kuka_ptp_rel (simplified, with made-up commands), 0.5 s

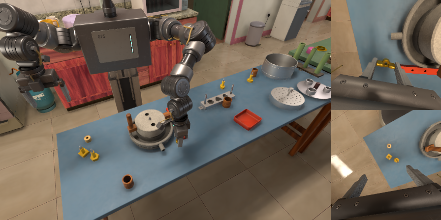R joints 136 36 -118 112 -78 34 161, 471 -277 324, 0 0 -100, 0 100 0, 110. L joints 104 14 -127 77 -60 21 -120, 612 189 96, -1 0 -100, -100 6 1, 48. Torso joints 763. Base. Camera 1101 12 762, -71 17 -68, 26 97 -2

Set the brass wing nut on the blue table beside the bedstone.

R: PTP_REL {A1 0.31, A2 -0.13, A3 0.02, A4 -0.30, A5 -0.24, A6 0.40, A7 -0.27}
L: PTP_REL {A1 -7.97, A2 -1.65, A3 -0.83, A4 -7.65, A5 2.46, A6 -2.76, A7 -8.55}
L: GRIP(38.8)
SET_torso({t1 -3.0})
